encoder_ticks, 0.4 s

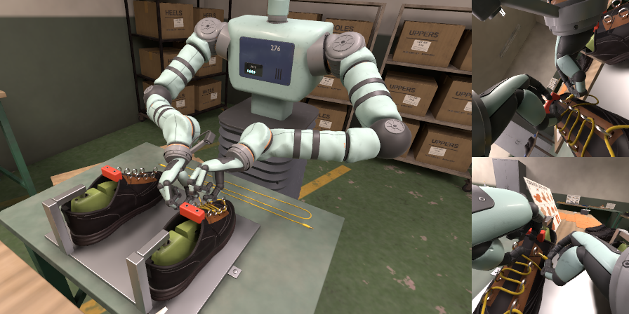R joints 55 21 -52 84 28 -53 105, 594 67 102, 19 63 -75, 98 -9 17, 0, tips 14 32 90, 16 44 92, 6 38 53. L joints 56 47 -67 109 4 -71 94, 586 102 135, 66 4 -75, -71 34 -62, 5, tips 15 -27 90, 15 -52 91, 5 -36 62. Torso joints 242. Base. Camera 927 361 491, -76 -41 -50, -50 86 6
2678,2290,1451,3007,2364,1445,3238,0,14,32,90,16,44,92,6,38,53,2685,2578,1286,3287,2088,1235,3117,5,15,-27,90,15,-52,91,5,-36,62,242,0,0,2048

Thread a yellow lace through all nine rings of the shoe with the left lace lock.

2700,2286,1434,2990,2367,1479,3235,0,16,43,84,18,33,84,6,38,53,2675,2555,1291,3256,2072,1234,3136,5,15,-27,90,15,-52,91,5,-37,62,242,0,0,2048
